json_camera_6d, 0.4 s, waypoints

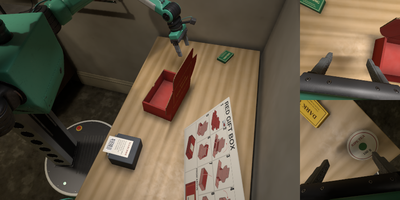R -207 441 726, 12 62 78, -84 48 -25, 108. L 179 -274 1128, 38 67 63, -46 73 -50, 85. Base. Camera 905, -8 -60 -80
{"right": {"position": [-0.207, 0.441, 0.726], "rotation": [0.529, 0.625, -0.574, -0.841, 0.478, -0.254], "gripper": 0.108}, "left": {"position": [0.179, -0.274, 1.128], "rotation": [0.800, 0.106, -0.591, -0.464, 0.732, -0.498], "gripper": 0.085}, "base": [0.000, 0.000, 0.000]}

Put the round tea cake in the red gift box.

{"right": {"position": [-0.235, 0.484, 0.719], "rotation": [0.518, 0.637, -0.571, -0.849, 0.463, -0.253], "gripper": 0.108}, "left": {"position": [0.179, -0.274, 1.128], "rotation": [0.800, 0.105, -0.591, -0.464, 0.732, -0.498], "gripper": 0.085}, "base": [0.000, 0.000, 0.000]}
